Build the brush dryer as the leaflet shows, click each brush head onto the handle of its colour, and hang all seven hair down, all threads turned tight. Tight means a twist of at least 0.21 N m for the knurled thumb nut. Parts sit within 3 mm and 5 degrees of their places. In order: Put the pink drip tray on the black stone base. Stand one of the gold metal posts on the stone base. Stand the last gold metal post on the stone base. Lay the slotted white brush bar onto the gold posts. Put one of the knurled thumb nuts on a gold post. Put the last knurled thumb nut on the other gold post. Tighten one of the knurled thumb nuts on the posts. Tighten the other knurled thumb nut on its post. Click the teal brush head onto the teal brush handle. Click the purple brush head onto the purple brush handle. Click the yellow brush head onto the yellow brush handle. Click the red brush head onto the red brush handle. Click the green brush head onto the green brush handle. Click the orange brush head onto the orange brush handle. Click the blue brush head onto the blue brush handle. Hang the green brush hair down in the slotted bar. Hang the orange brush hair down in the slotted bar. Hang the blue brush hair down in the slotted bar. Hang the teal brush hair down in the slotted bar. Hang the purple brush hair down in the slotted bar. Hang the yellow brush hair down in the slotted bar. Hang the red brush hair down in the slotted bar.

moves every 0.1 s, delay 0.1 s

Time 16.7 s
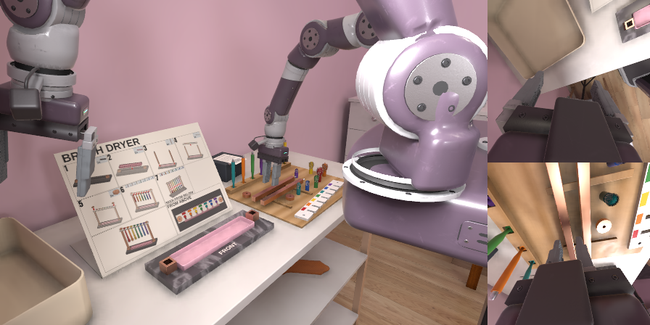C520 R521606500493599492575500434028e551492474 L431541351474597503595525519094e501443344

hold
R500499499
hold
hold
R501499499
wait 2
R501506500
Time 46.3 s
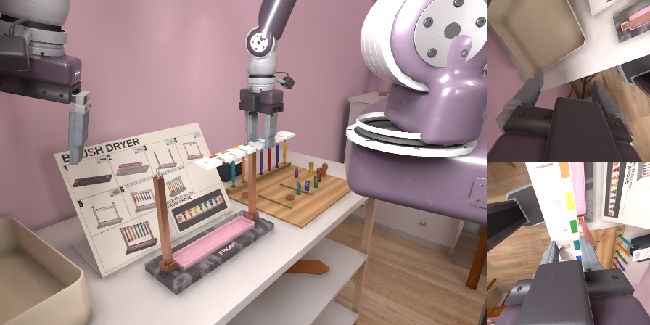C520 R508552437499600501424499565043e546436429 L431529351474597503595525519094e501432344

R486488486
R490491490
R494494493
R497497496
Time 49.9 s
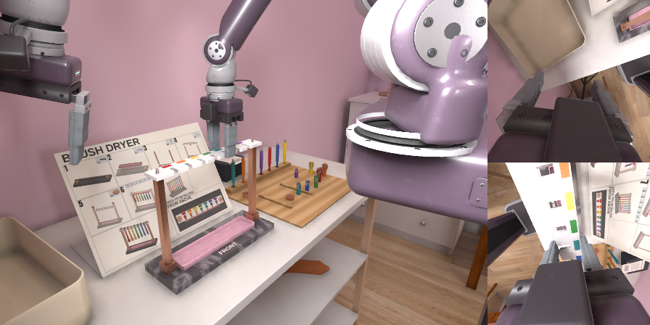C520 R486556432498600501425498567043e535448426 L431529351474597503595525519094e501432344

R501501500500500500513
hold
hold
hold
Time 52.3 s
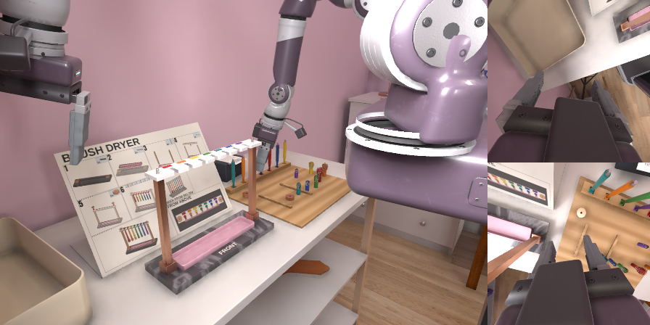C520 R509583479476596513525493597056e541462460 L431529352474597503595525519094e501432344

R488532521500510505500
R489530518500509504500
R490529517499508504500e502537505 Le499500501
R492525514499506503500e502531504
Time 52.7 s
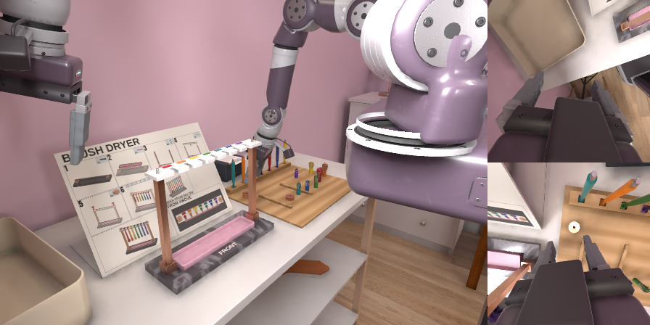C520 R504598489472595516540497591056e538478466 L431529351474597503595525519094e501431344

R494517510500505503500
R495511508
R498508505500502501500
R499504503500502501500
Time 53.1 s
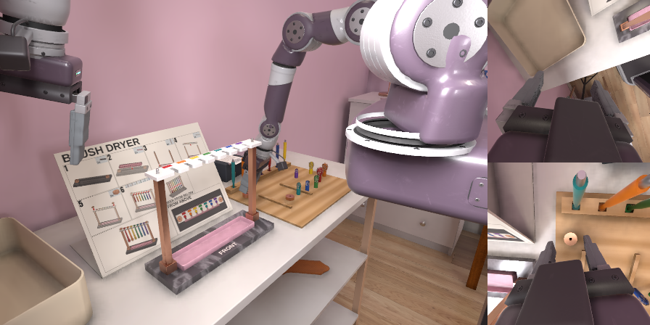C520 R500607494470594517547499588056e539489467 L431529351474597503595525519094e500431344

hold
hold
hold
hold
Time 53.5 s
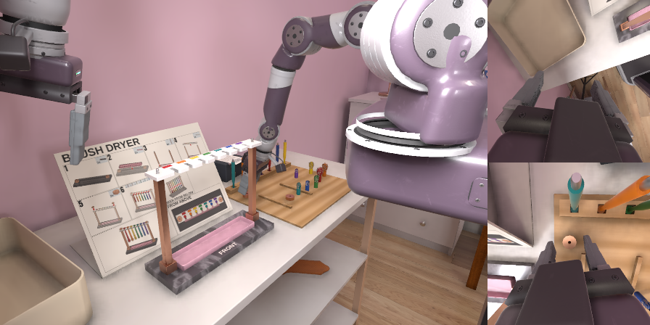C520 R500608494470594517549500587056e539490468 L431529351474597503595525519094e500431344

hold
hold
R500499499
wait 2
R502499500500500500486
hold
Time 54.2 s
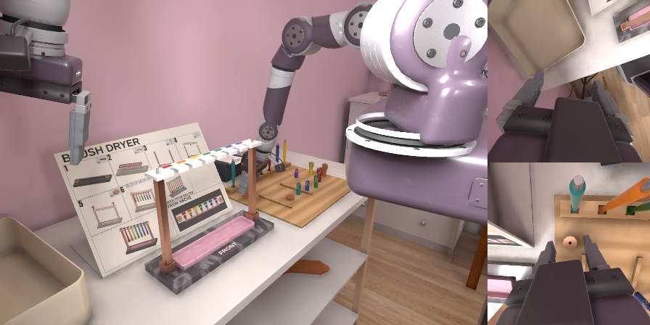C520 R500608494470594517549500587056e539490468 L431529351474597503595525519094e500431344

hold
hold
hold
R501499499
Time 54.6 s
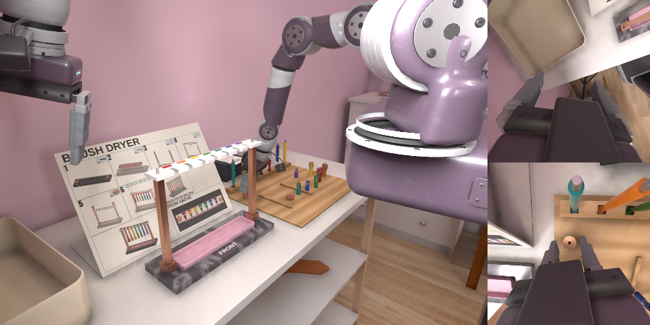C520 R500608495470594517549500587042e539490468 L431529351474597503595525519094e500431344

hold
R501505499500499500500
R502513500501498500500
R502514500
R502510500500499501500
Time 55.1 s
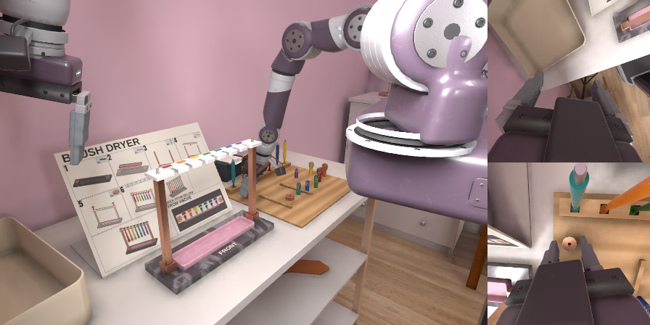C520 R500613494470594517547499588042e539495468 L431529351474597503595525519094e500431344

R501504500500499501500
hold
R501500499
hold
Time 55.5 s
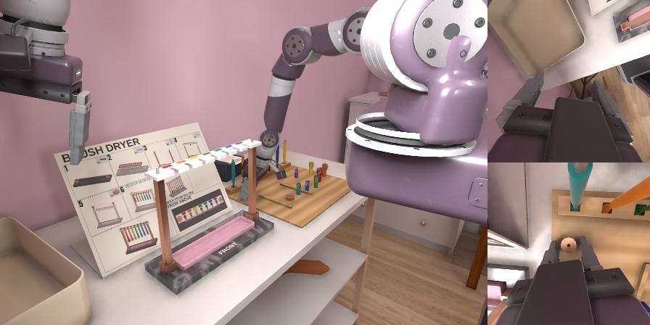C520 R500614495469594517546499589042e539496468 L431529351474597503595525519094e500431344

hold
R501499500500500500460
R501499500500500500460
R502499499500500500490
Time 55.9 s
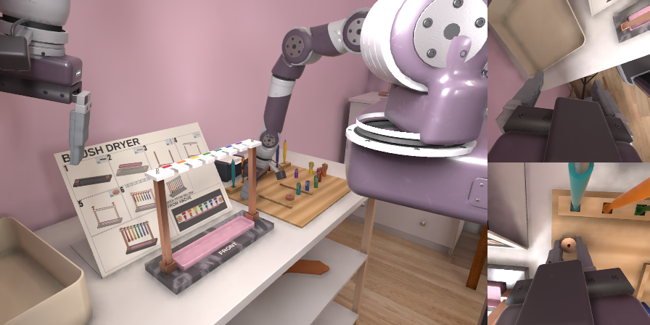C520 R500614495469594517546499589028e539496468 L431529351474597503595525519094e500431344

R502499499500500500490
R501499499500500500490
hold
hold
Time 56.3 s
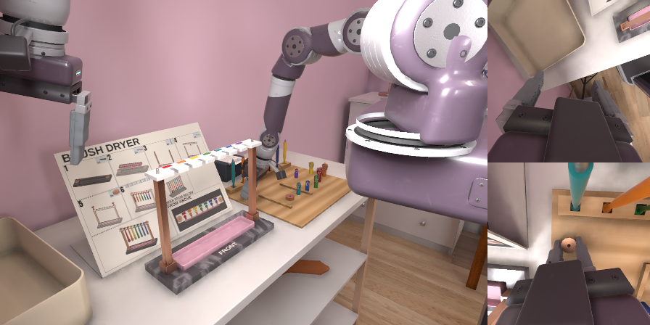C520 R500614495469594517546499589028e539496468 L431529351474597503595525519094e500431344

Re503502497 Le499501501
hold
R500490499
R498478499501500501500e503483495 Le499501501
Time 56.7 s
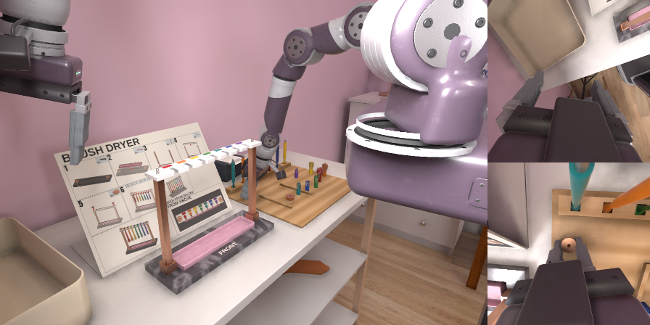C520 R500614494469594517546499589028e540497467 L431529351474597503595525519094e500431344

R489468496504498504500
R478462491507497507500
R470457487508496507500
R467455483506495504500
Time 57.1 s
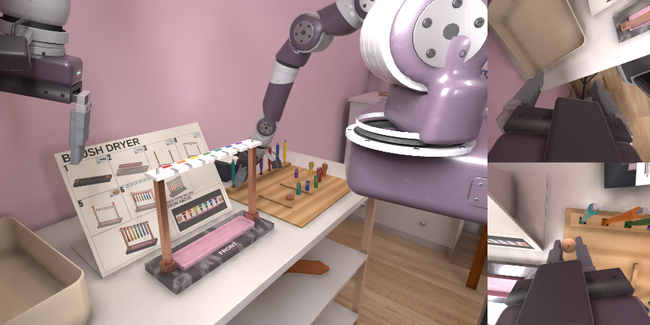C520 R492599492462590523544496590028e542489461 L431529352474597503595525519094e500431344

R470462482503495501500
R479475485500496496500
R489484488497497493500
R494487490496498493500e475476505 Le499501500
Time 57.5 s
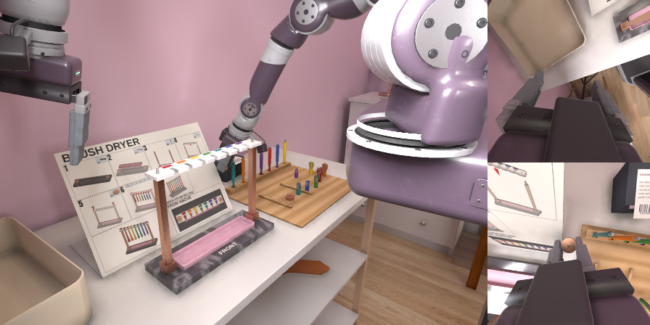C520 R480584485463590523537492592028e537476453 L431529351474597503595525519094e500431345

R494487489496498493500e484484500 Le499502500
R493486488496497492500
R490482484495496490500
R483473473491495485500
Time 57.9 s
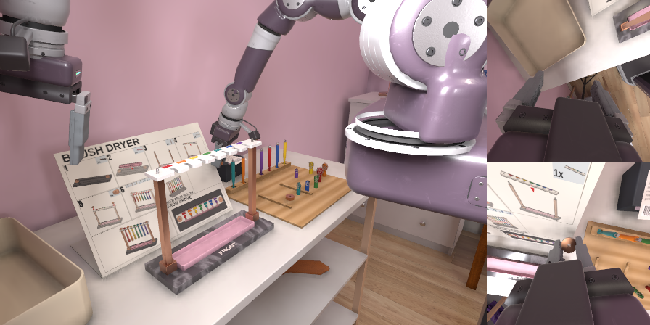C520 R478579481472595516533494594028e533471452 L431529351474597503595525519094e501431344

R477464463490493484500
R475461456494491491500
R475462455498490499500
R477463453499490504500
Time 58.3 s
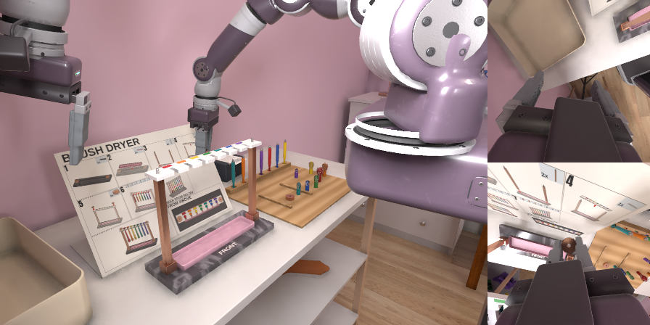C520 R468565464487599505522498598028e529469444 L431529351474597503595525519094e501431344

R479464450500491506500
R481468448500491506500
R483471447500491506500
R486474445500491506500
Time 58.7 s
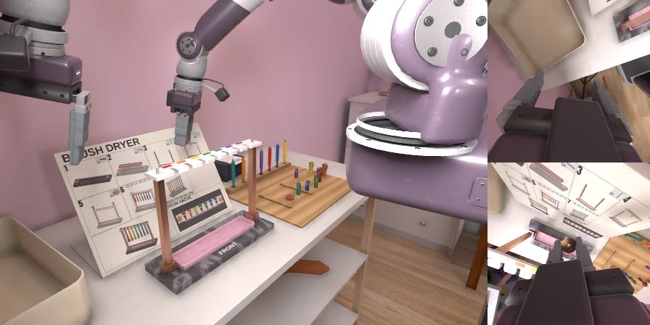C520 R459551442479598503508499600028e529460432 L431529351474597503595525519094e501431344

R490479445499491506500
R495484447499492506500
R500489450499493506500
R503492452499494505500
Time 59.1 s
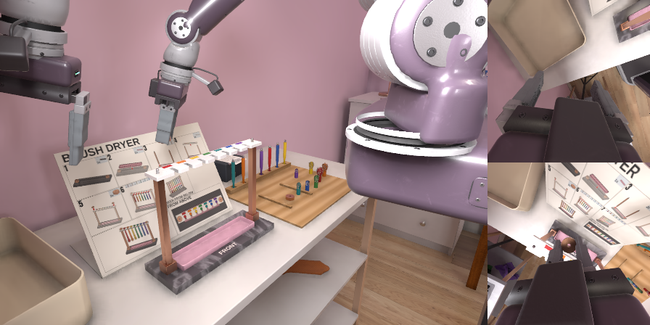C520 R455543418471596499495499600028e531454420 L431529351474597503595525519094e501431344

R504497456499494504500
R504502462499495503500
R504506472500496503500
R503510486
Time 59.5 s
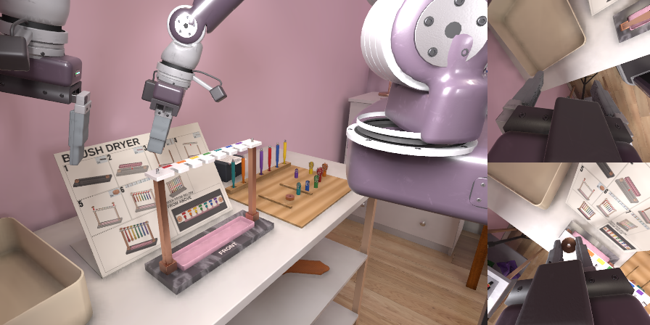C520 R456543400466594496487500599028e534451410 L431529351474597503595525519094e501431345

R502510496
R502506500499500500500
hold
R502500501
